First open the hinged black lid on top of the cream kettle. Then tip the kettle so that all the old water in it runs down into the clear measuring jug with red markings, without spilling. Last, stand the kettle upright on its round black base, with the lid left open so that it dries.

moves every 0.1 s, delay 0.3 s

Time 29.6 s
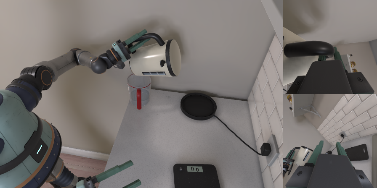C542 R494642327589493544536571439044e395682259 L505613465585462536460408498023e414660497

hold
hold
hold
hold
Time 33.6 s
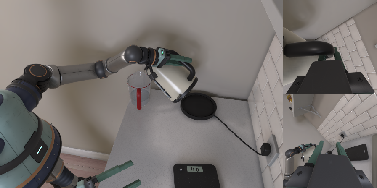C542 R494642327589493544535571439044e395682259 L548636445593533518537415462023e451660470

hold
L498498500501500501500
hold
hold
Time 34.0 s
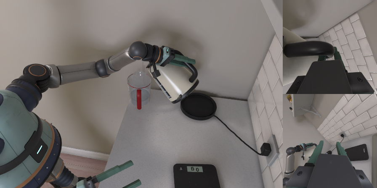C542 R494642327589493544535571439044e395682259 L550637444591538515541417462023e452659469

hold
L501499499501501503500
L504501498501502505500
L507502497501503506500
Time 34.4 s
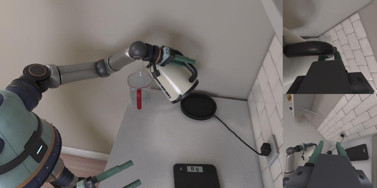C542 R494642327589493544535571439044e395682259 L550637445591539515542417462023e452658469

L508503495502504507500
L509505492503506508500
L509506490505507508500
L509506488507509508500
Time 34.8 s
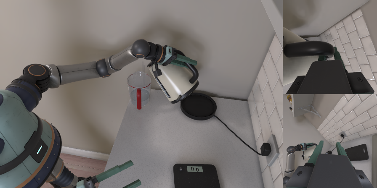C542 R494642327589493544535571439044e395682259 L553639444588545512546421460023e454656466

L508507487508511508500
L507509486508512508500
L508511485509513508500
L508512484511514508500
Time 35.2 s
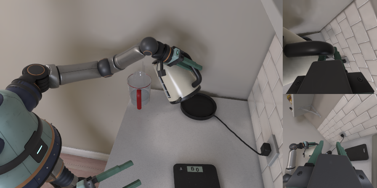C542 R494642327589493544535571439044e395682259 L558643440584555505549429449023e458652462

L507512485512514507500
L505513486512514507500
L504513487512514506500
L504514488512515506500
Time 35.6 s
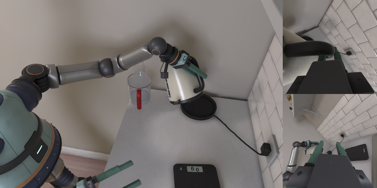C542 R494642327589493544535571439044e395682259 L562649433577563496544442431023e460649456

L503513488512515505500
L502514490513515504500
L501515491513515503500
L500514494513515502500
